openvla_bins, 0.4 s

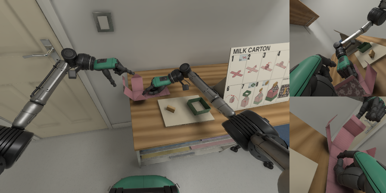R 50 -12 632, -31 64 71, -95 -18 -26, 0, tips 32 78 94, 29 110 121, 5 40 64, -10 38 59, -22 37 55. L -106 -85 511, 52 53 67, -84 45 29, 69, tips 16 10 124, 15 -105 124, 7 -43 74, -10 -40 66, -22 -39 59. Base. Head -2 41. Camera 450, 0 -67 -74

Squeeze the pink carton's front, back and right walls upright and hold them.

128 128 128 128 128 128 0 128 128 128 128 127 128 128 128 128 128 128 128 128 128 128 107 125 123 93 121 105 190 127 129 128 128 128 128 128 128 128 128 128 128 128 128 128 128 128 128 128 128
